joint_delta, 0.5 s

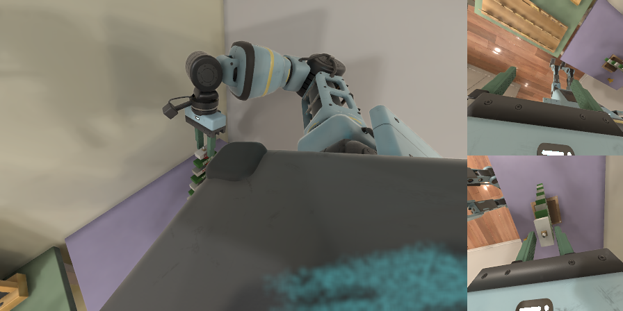R joints 138 81 -106 130 105 -90 154, 348 -340 308, 3 14 -99, 96 -26 0, 38. L joints 11 140 36 87 141 -107 26, 372 344 609, 0 0 -100, 0 -100 0, 110. Torso joints 463. Base. Head -63 45. Camera 115 -72 623, 32 -63 -71, -89 -46 0

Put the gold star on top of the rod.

R577481547392576384442500 L501500500497500498498500 T499 B500500500
